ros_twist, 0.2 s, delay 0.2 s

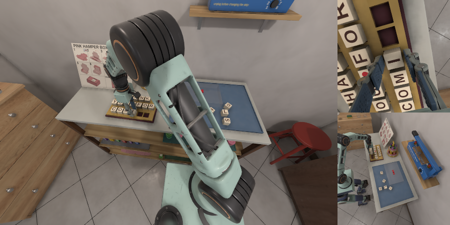R 384 419 873, 0 0 -100, -100 3 0, 43. Base. Camera -7 144 1430, 59 7 -81, 12 -99 0

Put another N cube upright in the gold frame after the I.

twist: {linear: {x: 0.025, y: -0.158, z: 0.035}, angular: {x: 0.00, y: -0.01, z: 0.25}}
gripper: {position: 0.043}
cmd_vel: {linear: {x: 0.000, y: 0.000}, angular: {z: 0.00}}
